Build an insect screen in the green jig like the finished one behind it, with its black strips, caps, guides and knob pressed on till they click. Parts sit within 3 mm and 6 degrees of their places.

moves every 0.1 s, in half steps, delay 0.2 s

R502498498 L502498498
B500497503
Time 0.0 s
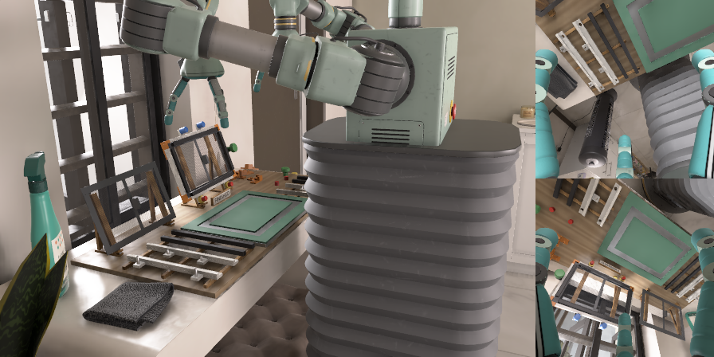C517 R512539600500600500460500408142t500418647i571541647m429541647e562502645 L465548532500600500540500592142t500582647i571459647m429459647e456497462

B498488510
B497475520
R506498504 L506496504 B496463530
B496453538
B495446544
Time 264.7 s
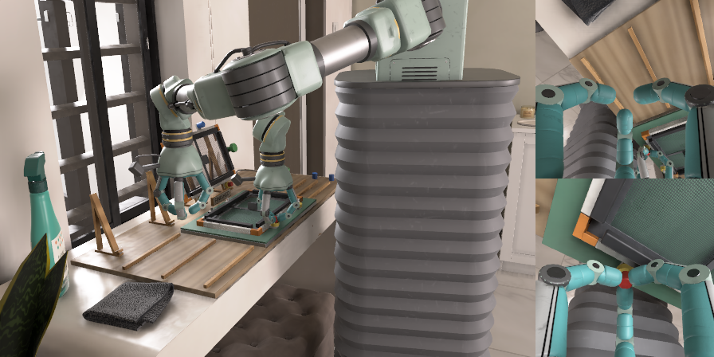C517 R502617544500600500540500592011t500487631i512507632m488507632e507536611 L456592493500600500410500543023t500519633i516490633m483490633e500521438

Rt500498500
R502488502t500499500
R502472504i501501500
R502458520
R505452548t500499500
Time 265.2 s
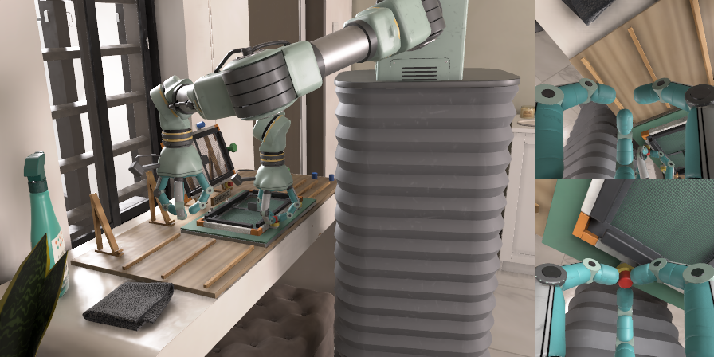C517 R502616544500600500540500592016t500484631i514508632m486508632e507535611 L456592493500600500410500543023t500519633i516490633m483490633e500521438

R510456586t500499501i501500501
R512462620t500499501m499500500
R515470644t500499501
R515478658
R517484664
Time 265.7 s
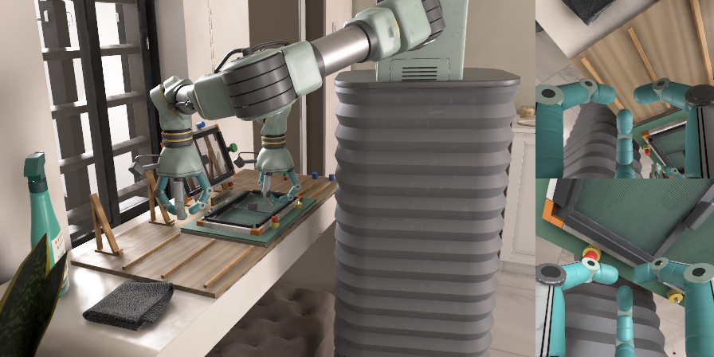C517 R503608561500600500540500592018t500483632i515508632m485508632e508527629 L456592493500600500410500543023t500519633i516490633m483490633e500521439

R517490666
R519494668
R517496668
R517500668
R519504666500500500500
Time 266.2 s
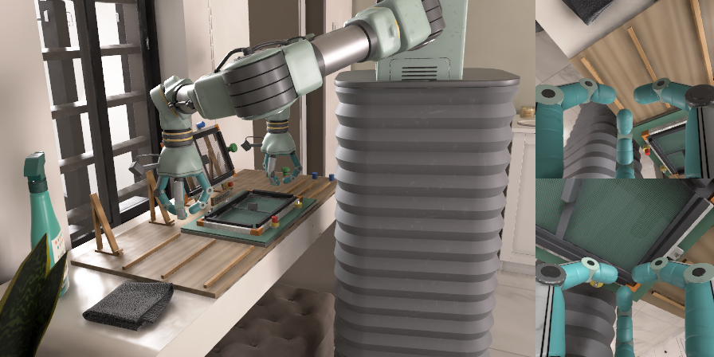C517 R506606592500600500540500592018t500483632i515508632m485508632e519522653 L456592493500600500410500543023t500519633i516490633m483490633e500521438

R517508666
R517512666
R517516666
R517522664
R517530658e581486540
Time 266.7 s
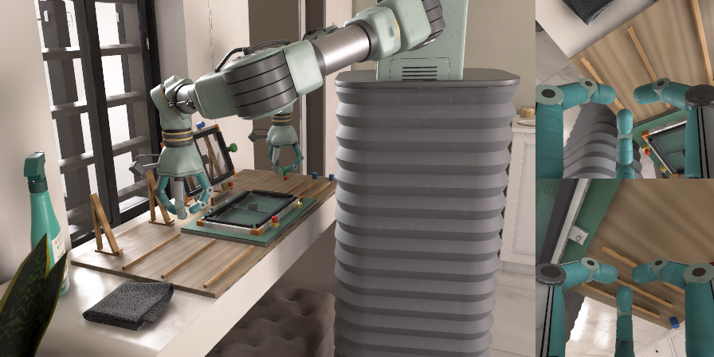C517 R509608630500600500540500592018t500483632i515508632m485508632e546514679 L456592493500600500410500543023t500519633i516490633m483490633e500521438

R515540646e561494527
R512548620
R510552586
R507542550
R502524522
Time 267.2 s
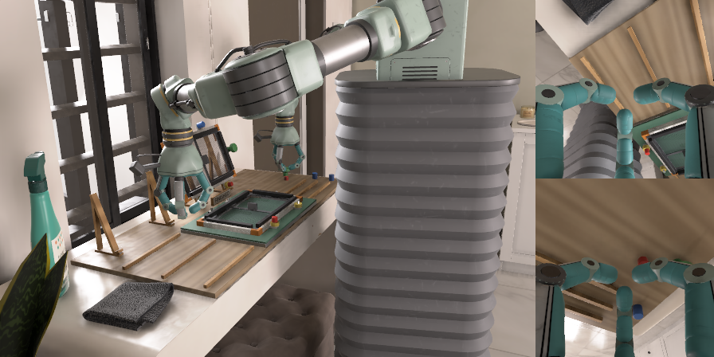C517 R512617658501600500540500592018t500483632i515508632m485508632e560513685 L456592493500600500410500543023t500519633i516490633m483490633e500521439

hold
R500500500
hold
hold
hold
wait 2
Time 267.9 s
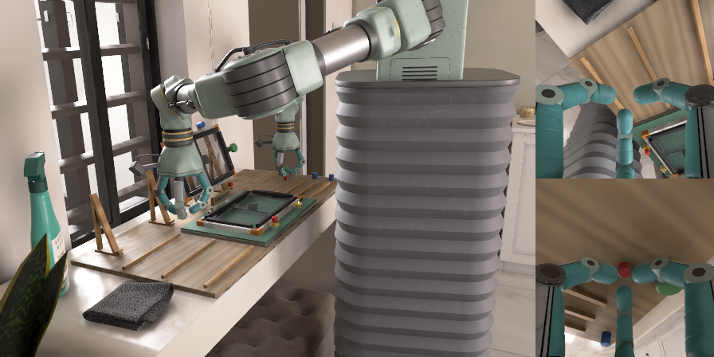C517 R512620661500600500540500592018t500483632i515508632m485508632e560515684 L456592493500600500410500543023t500519633i516490633m483490633e500521438

R502498496
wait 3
R504504498
R504510498
R502516498
R502518498500500502500
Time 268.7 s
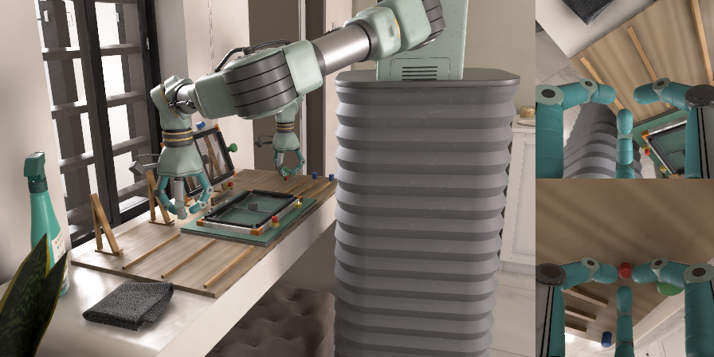C517 R512621660500600500540500592018t500483632i515508632m485508632e560515684 L456592493500600500410500543023t500519633i516490633m483490633e500521438

R500514498
R502510500
hold
hold
hold
